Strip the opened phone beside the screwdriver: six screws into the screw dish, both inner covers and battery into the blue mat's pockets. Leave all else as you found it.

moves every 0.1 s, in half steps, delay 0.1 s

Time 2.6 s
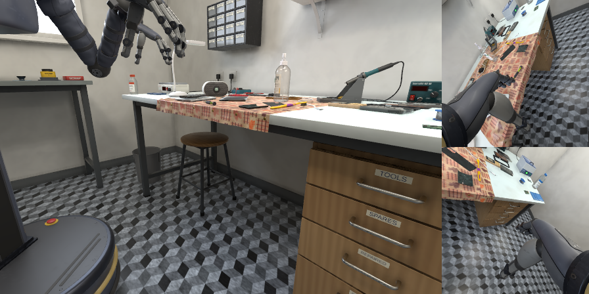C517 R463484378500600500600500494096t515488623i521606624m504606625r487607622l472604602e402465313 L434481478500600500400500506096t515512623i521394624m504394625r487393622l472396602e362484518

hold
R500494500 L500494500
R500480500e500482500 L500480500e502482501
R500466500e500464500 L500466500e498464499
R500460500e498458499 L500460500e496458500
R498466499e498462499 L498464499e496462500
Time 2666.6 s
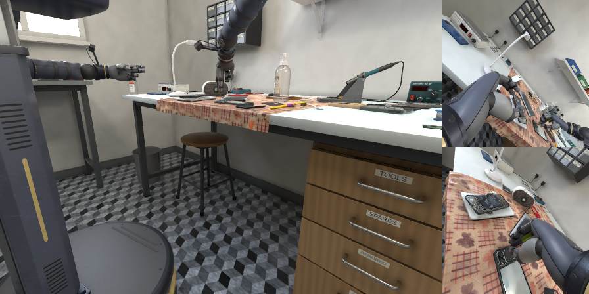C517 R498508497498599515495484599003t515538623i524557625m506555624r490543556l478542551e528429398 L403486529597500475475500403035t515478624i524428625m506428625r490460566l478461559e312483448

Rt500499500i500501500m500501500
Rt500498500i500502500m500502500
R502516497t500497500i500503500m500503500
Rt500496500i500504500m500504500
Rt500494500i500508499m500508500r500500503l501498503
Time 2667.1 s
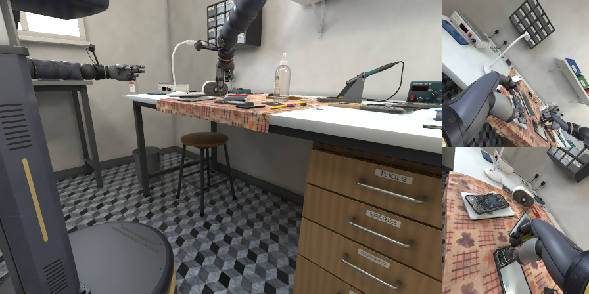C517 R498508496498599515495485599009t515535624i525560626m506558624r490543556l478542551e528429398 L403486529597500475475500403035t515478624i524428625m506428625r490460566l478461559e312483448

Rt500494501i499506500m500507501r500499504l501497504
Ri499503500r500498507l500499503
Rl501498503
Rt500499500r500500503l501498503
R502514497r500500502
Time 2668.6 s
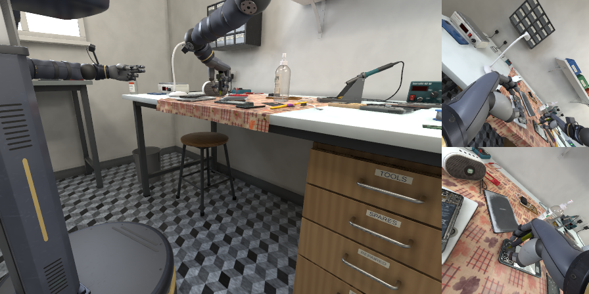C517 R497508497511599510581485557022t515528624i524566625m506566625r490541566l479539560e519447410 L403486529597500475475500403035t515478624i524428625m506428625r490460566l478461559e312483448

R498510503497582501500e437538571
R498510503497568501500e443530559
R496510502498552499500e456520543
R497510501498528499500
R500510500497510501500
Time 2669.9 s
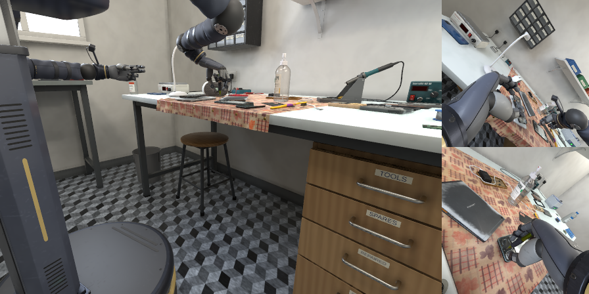C517 R497508497515599501599485498021t515529624i524565626m506565625r490541566l479539560e503456428 L403486529597500475475500403035t515478624i524428625m506428625r490460566l478461559e312483448

Rt500504500i500494500m500496500
Rt500504500i500495500m500496500
Rt500504500i500499499m500496500
Rt500501499i499497499m500500499
Rt501507497i499494498m500498498r500500498l500500499
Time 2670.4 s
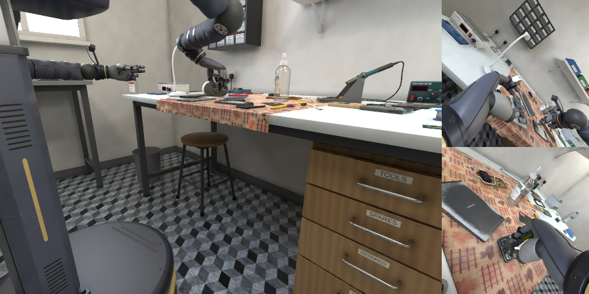C517 R497508497515599501599485498007t515536625i524559626m506558625r490541566l479539560e503456428 L403486529597500475475500403035t515478624i524428625m506428625r490460566l478461559e312483448

Rt501514495i498491497m500495497r500500497l500500497
Rt502516494i498490496m500493497
R502510497r500500497l501500497
R502514497t502515494i498490496r500500497l501501497
R502516497500498500500m499495498
R503516495499492502500i498490497r500500497l500500498
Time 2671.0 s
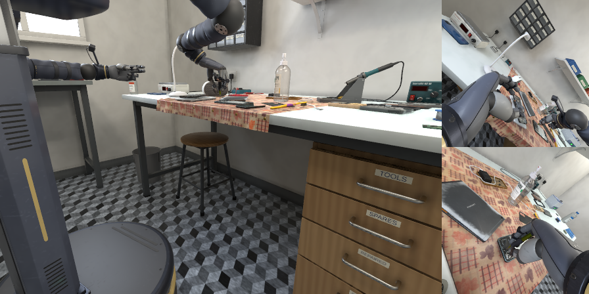C517 R497508497515599501599485498004t515538623i524557625m506556623r490541562l479539556e503456427 L403486529597500475475500403035t515478624i524428625m506428625r490460566l478461559e312483448

R503516495497488501500l500500498
R502516497497484501500
R503516495497480501500i497490496m500498499r500501497l500501498
R503516495499478502500
R503516495499474502500
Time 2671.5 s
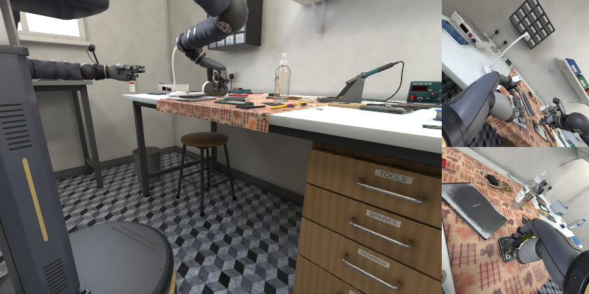C517 R497508497515599503598485510003t515538623i524557626m506554623r490541559l479540553e506455424 L403486529597500475475500403035t515478624i524428625m506428625r490460566l478461559e312483448

R504516493497470501500
R504516493497466501500i498489496r499501499l500501499
R503516495497464501500
R503516495497464501500e526482471
R503516495497464501500
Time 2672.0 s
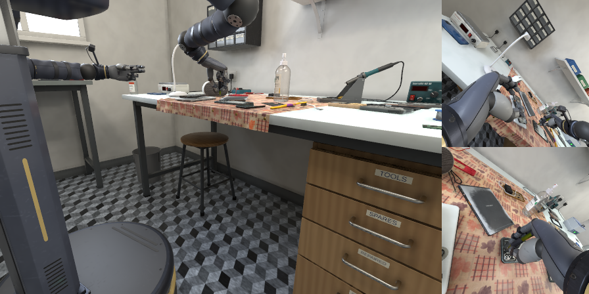C517 R497508497513599507591485538003t516538623i524557626m506554623r490542557l478541551e513453417 L403486529597500475475500403035t515478624i524428625m506428625r490460566l478461559e312483448

R504516493497464501500
R504516493497462501500t500515495i497488496r500501499
R505516496497462501500
R505516496497464501500
R505516496497464501500
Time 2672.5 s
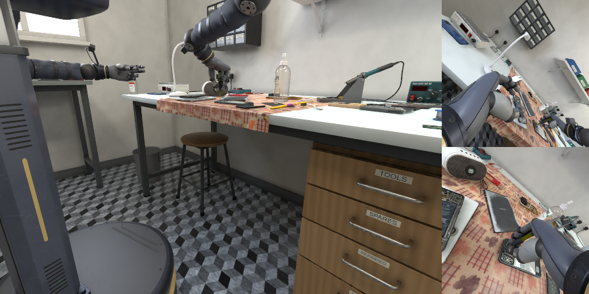C517 R497508496510599511573485567002t516539623i524558626m506554623r490543556l478541551e519447408 L403486529597500475475500403035t515478624i524428625m506428625r490460566l478461559e312483448

R505516496497462501500e518478471
R505516496497462501500e517476473
R505516496497464501500e515480474
R505516496497464501500t500514495i497487495m500498500e512482477
R507516497497464501500e511482479
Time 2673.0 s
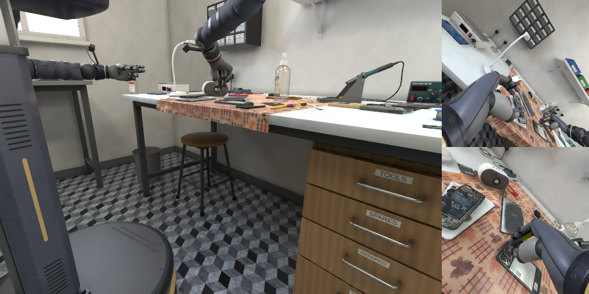C517 R497508496506599514546485588002t515539623i524558626m506554623r490543556l478541551e524441401 L403486529597500475475500403035t515478624i524428625m506428625r490460566l478461559e312483448

R507516497498464499500e511480483
R505516496497466501500
R505516496497468501500
R506516499499472502500
R504516498497476501500
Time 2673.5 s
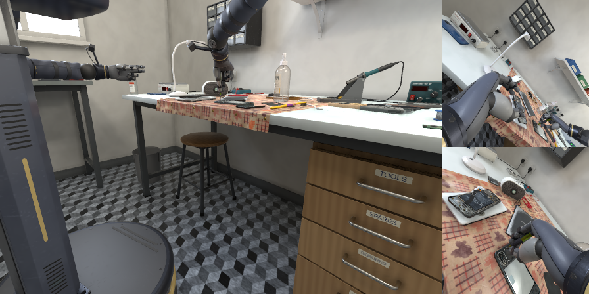C517 R498508496502599515515485598002t515539624i524558626m505554623r490543556l478541551e527435397 L403486529597500475475500403035t515478624i524428625m506428625r490460566l478461559e312483448

R504516498497478501500
R504514498497482501500
R504514498498486499500t501513495m501499499
hold
R502514497497496501500
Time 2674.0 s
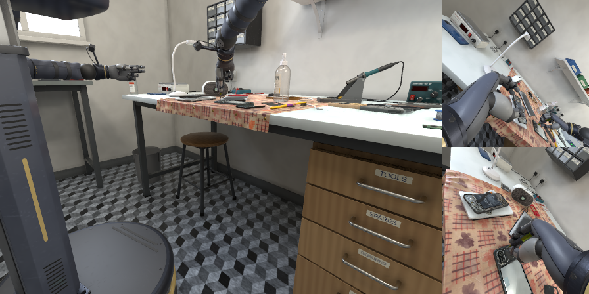C517 R498508496499599515496485599002t515539624i524557626m506554623r490543556l478542551e528430398 L403486529597500475475500403035t515478624i524428625m506428625r490460566l478461559e312483448

hold
R501514498t501514495m500497499
Ri497487495
hold
Rt502514495
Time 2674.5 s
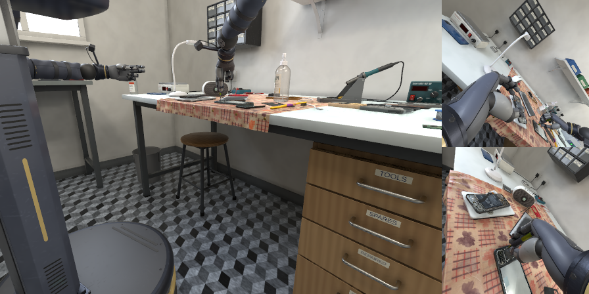C517 R498508496498599515495485599002t514539623i524557626m506555623r490543556l478542551e528429398 L403486529597500475475500403035t515478624i524428625m506428625r490460566l478461559e312483448

hold
hold
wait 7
Rt503513495
hold
hold
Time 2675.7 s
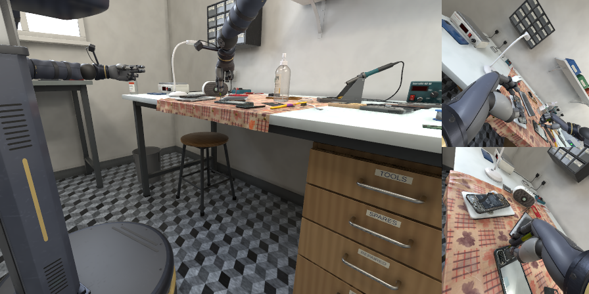C517 R498508496498599515495485599002t514539623i524557626m506555623r490543556l478542551e528429398 L403486529597500475475500403035t515478624i524428625m506428625r490460566l478461559e312483448

hold
hold
hold
Rt503514495i497487495
hold
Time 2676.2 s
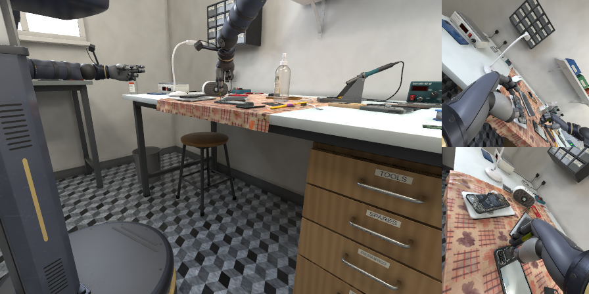C517 R498508496498599515495485599002t514539623i524557626m506555623r490543556l478542551e528429398 L403486529597500475475500403035t515478624i524428625m506428625r490460566l478461559e312483448

hold
hold
hold
hold
hold
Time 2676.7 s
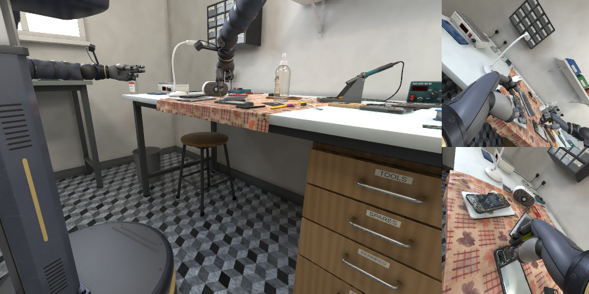C517 R498508496498599515495485599002t514539623i524557626m506555623r490543556l478542551e528429398 L403486529597500475475500403035t515478624i524428625m506428625r490460566l478461559e312483448

R503510499
R503506499
R501502498
R501498498t504513495m500498499
R501494498
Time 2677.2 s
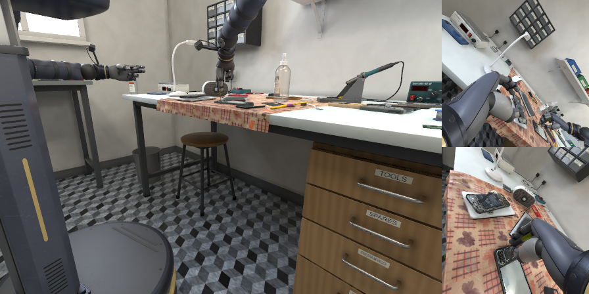C517 R498508496498599514495486599002t514539623i524557626m506555624r490543556l478542551e528429398 L403486529597500475475500403035t515478624i524428625m506428625r490460566l478461559e312483448

R500490500t503510497i498487495m500499500
R499492502t502508498i498489496m500501501
hold
R500498500
Rt503507498i498491497
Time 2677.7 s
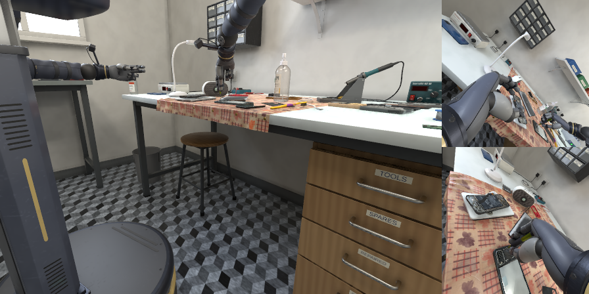C517 R498507496498599514495486599003t514538624i524557626m506555624r490543556l478542551e528428398 L403486529597500475475500403035t515478624i524428625m506428625r490460566l478461559e312483448

Rt503506498i498492497
Rt503505498m500501500
Rt502504498i498493497m500502500
Ri498492497
Rt502508498i498491497m501500500
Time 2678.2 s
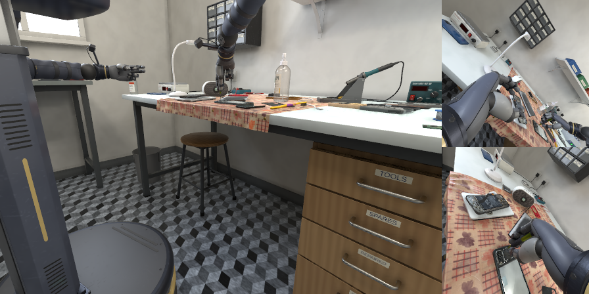C517 R498506496498599514495486599005t515537624i524557626m506556624r490543556l478542551e528428398 L403486529597500475475500403035t515478624i524428625m506428625r490460566l478461559e312483448

Rt503510497i498492497m500498499
Rt503511497m500497499
hold
hold
hold
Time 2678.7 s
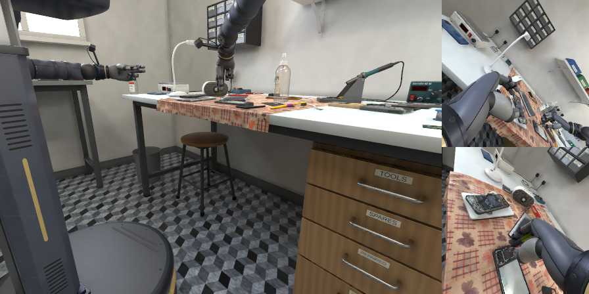C517 R498506496498599514495486599004t515537624i524556626m506556624r490543556l478542551e528428398 L403486529597500475475500403035t515478624i524428625m506428625r490460566l478461559e312483448

R499500502500516500500
R499500502500530500500
R497502501500536500500
R499500502501536498500
R499500502501536498500e491524511
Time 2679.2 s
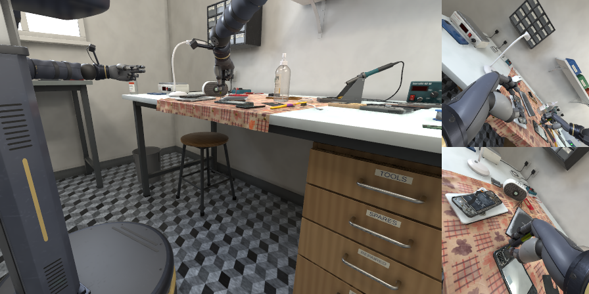C517 R498507496501599514517486598004t515537624i524556626m506556624r490543556l478542551e527433397 L403486529597500475475500403035t515478624i524428625m506428625r490460566l478461559e312483448

R498498503502534501500
R496500502500534500500
R497500501500536500500
R499500502500536500500
R498500503500534500500
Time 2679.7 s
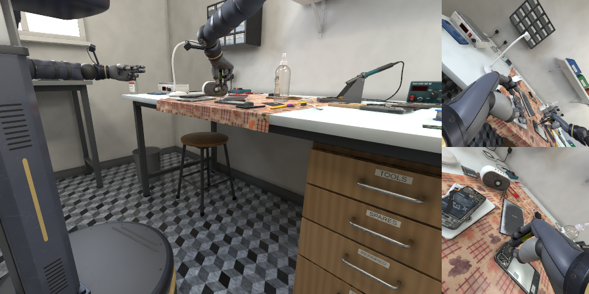C517 R498506497506599513548486586004t515537624i524556626m506556624r490543556l478542551e524440401 L403486529597500475475500403035t515478624i524428625m506428625r490460566l478461559e312483448

R499500502498534499500e487514532
R499500502498536499500
R498500503500536500500
R496500502500534500500
R499500502500534500500
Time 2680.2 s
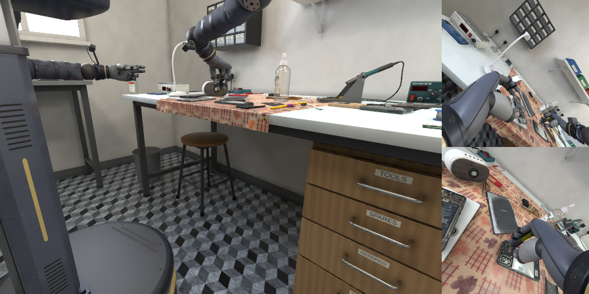C517 R498506497510599510575486565004t515537624i524556626m506556624r490543556l478541551e520445409 L403486529597500475475500403035t515478624i524428625m506428625r490460566l478461559e312483448

R499502502500534500500
R498500503498536499500e477512535
R499500502498536499500
R499498502500534500500i498491497m500496498
R499500502500534500500i498492497
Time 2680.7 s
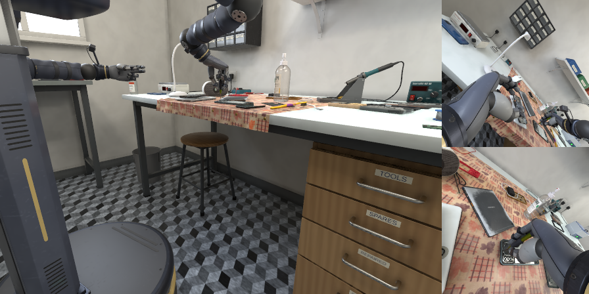C517 R498507498513599506592486537004t515537624i524556626m506556624r490543556l478542551e514450418 L403486529597500475475500403035t515478624i524428625m506428625r490460566l478461559e312483448

R498500503500536500500
R498500503500532500500t502510497m500497499
R497500501498520499500
hold
hold
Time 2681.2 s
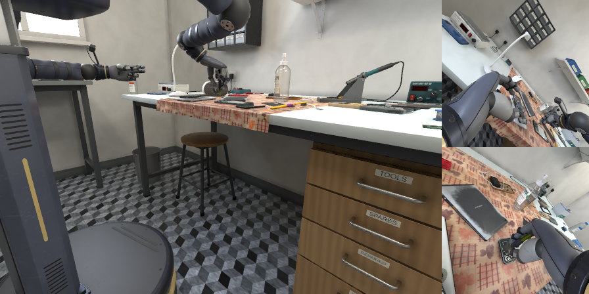C517 R497507498514599502598486512004t515537624i524556626m506556624r490543556l478541551e507454425 L403486529597500475475500403035t515478624i524428625m506428625r490460566l478461559e312483448

hold
hold
hold
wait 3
R500500500501484498500e516488489
R501500498501468498500
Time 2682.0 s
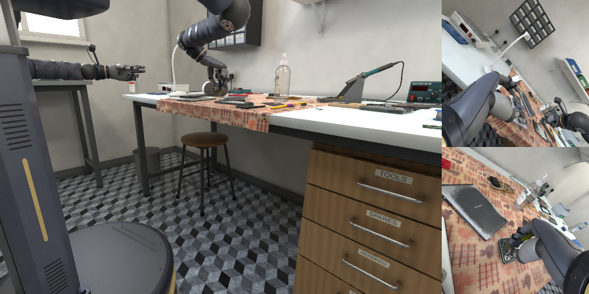C517 R497507498514599503598486513004t515537624i524556626m506556624r490543556l478542551e507454425 L403486529597500475475500403035t515478624i524428625m506428625r490460566l478461559e312483448

R502498497501464498500
R500500496500464500500
R499500497500464500500
R498500499501466498500
R499502497501474498500
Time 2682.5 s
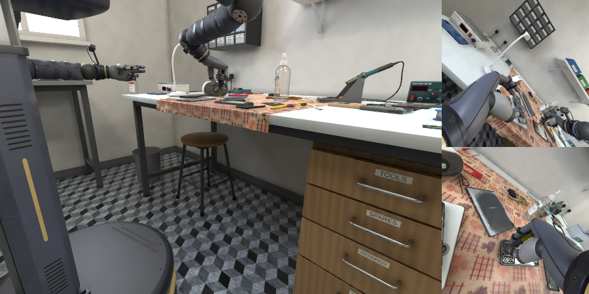C517 R497507498514599508588484546004t515537624i524556626m506556624r490543556l478542551e514450417 L403486529597500475475500403035t515478624i524428625m506428625r490460566l478461559e312483448

R501504498500484500500
R500502500500492500500
R500500500
hold
hold
hold
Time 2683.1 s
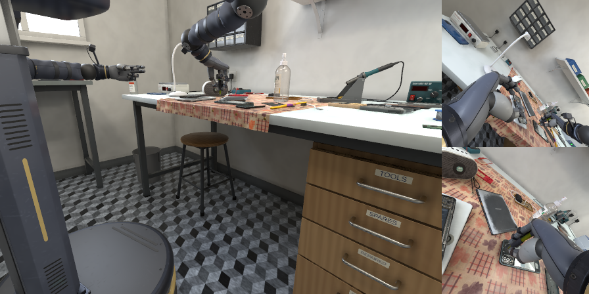C517 R497507497513599510582484555004t515537624i524556626m506556624r490543556l478542551e517448414 L403486529597500475475500403035t515478624i524428625m506428625r490460566l478461559e312483448

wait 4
R498500499
Re502494501
R500502500
R500504500
Rm500496498
hold
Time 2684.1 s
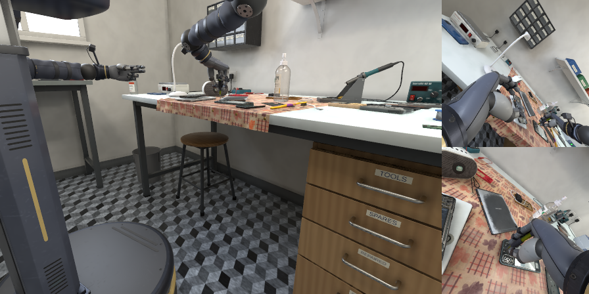C517 R497508497513599510582484555004t515537624i524556626m506556624r490543556l478541551e517448414 L403486529597500475475500403035t515478624i524428625m506428625r490460566l478461559e312483448

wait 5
R500498500
R500494500
hold
hold
hold
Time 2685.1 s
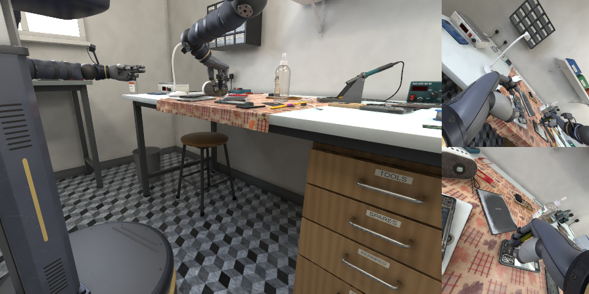C517 R497507497513599510582484555004t515537624i524556626m507556624r490543556l478542551e517448414 L403486529597500475475500403035t515478624i524428625m506428625r490460566l478461559e312483448

hold
R500502500
R500506500
Rt501510497i499493498m499496498
hold
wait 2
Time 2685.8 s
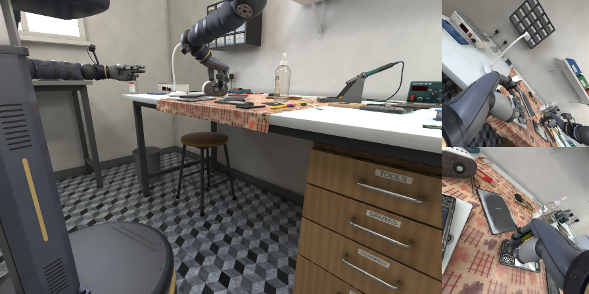C517 R497508497513599510582484555004t515537624i524556626m506555624r490543556l478541551e517448414 L403486529597500475475500403035t515478624i524428625m506428625r490460566l478461559e312483448

hold
Rt501509497m500497498
hold
hold
R501504498
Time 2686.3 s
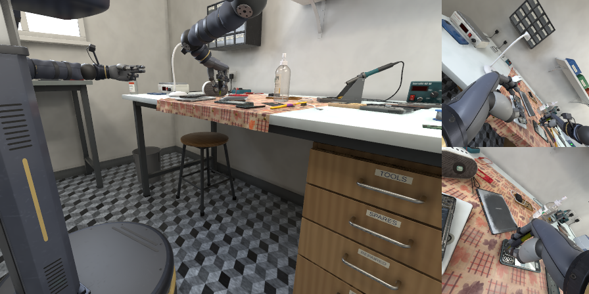C517 R497508497513599510582484555004t515537624i524556626m506555624r490543556l478541551e517448414 L403486529597500475475500403035t515478624i524428625m506428625r490460566l478461559e312483448

hold
R501504498t502511497i498493497
Rt502512496i498492496m500496498
Rt502514495i498491496m500495498
Rt502515495
Ri497490497
Rt502514495
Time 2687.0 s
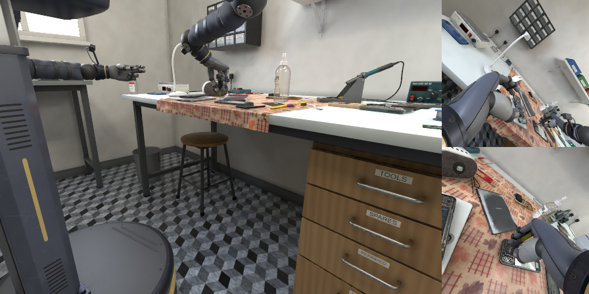C517 R497508497513599510582484555003t515538624i525556625m506554623r490543556l478541551e517448414 L403486529597500475475500403035t515478624i524428625m506428625r490460566l478461559e312483448

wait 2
Rt502512496m500497498
hold
Rt502511496i498491496
Rm500497499
hold
Rt501509497i498493497m500498499
Rt500503499i499498499m500499499
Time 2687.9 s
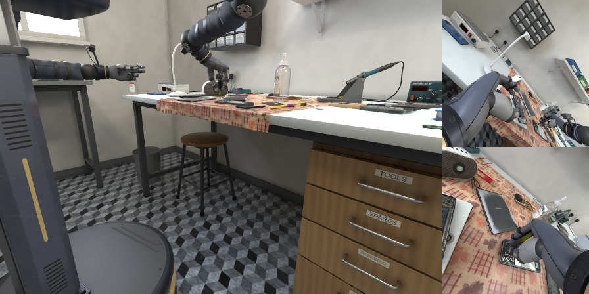C517 R497508497513599510582484555003t515537624i524556626m506554623r490543556l478541551e517448414 L403486529597500475475500403035t515478624i524428625m506428625r490460566l478461559e312483448

Rt500499500i500501500m500501500
Rt500498500i500502500m500502500
Rt500497500i500503500m500504500
Rt500496500i500504500m500505500
Rt500493500i500508500m500510501r500498504l500499504
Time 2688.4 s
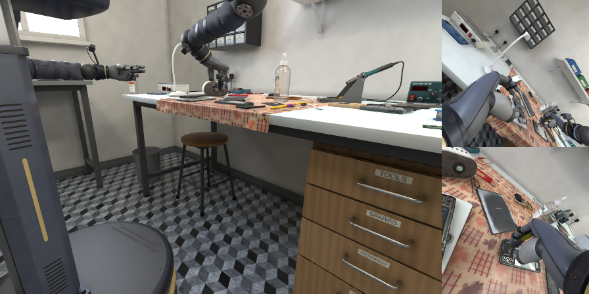C517 R497508497513599510582483555008t515535624i524559626m506556623r490543556l478541551e517448414 L403486529597500475475500403035t515478624i524428625m506428625r490460566l478461559e312483448

Ri499506500m500507502r500499504l500499503
Rr500498507l501498506
Rl500499503
R501506498500502500500r500500504
R501508498499518502500r500500502l500500502
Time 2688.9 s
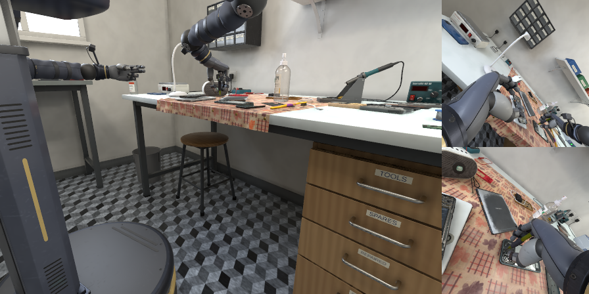C517 R497508497513599510582483555022t515528624i523566626m506565625r490541563l478539556e517448414 L403486529597500475475500403035t515478624i524428625m506428625r490460566l478461559e312483448

R501510498498536503500r500500502
R500510500499554502500e464524546
R499510502499568502500r500500502l501500502e452526557
R498508503499562502500
R498510503497546501500
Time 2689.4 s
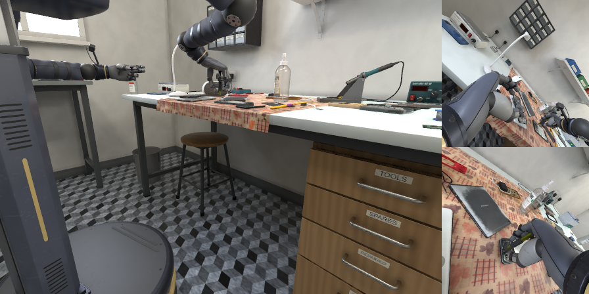C517 R498508497515599505597485520023t515528624i523566626m506565625r490541565l478539558e509453423 L403486529597500475475500403035t515478624i524428625m506428625r490460566l478461559e312483448

R500510500498526499500
hold
hold
hold
hold
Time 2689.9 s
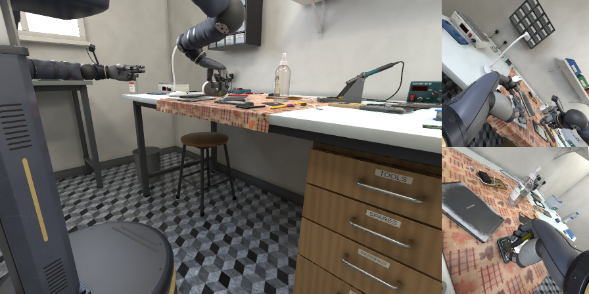C517 R497508497516599501599484498023t515528624i523566626m506565625r490541567l479539560e504455428 L403486529597500475475500403035t515478624i524428625m506428625r490460566l478461559e312483448

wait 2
R498508499
R497508501t500503500i500495500m501496500
Rt500504500i500494500
Ri500494500m500495500
Rt500503500i500494499m500495500
Rt500503500i500495499m500495500
Rt500503500i500498500m500496500
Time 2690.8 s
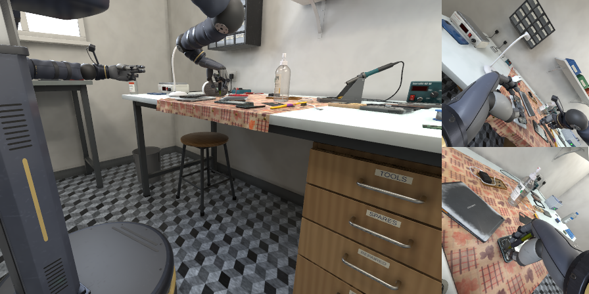C517 R497508498516599501599484498013t515532624i524560626m506560625r490541567l479539560e504455428 L403486529597500475475500403035t515478624i524428625m506428625r490460566l478461559e312483448

Rt500503500i499500500
Rt500503500i500501500m500499500
Rt500500501i500498499
Rt501506498i500495498m500496498r500500498l500500499
Rt501512495i499491497m499493496r500500497l500500497
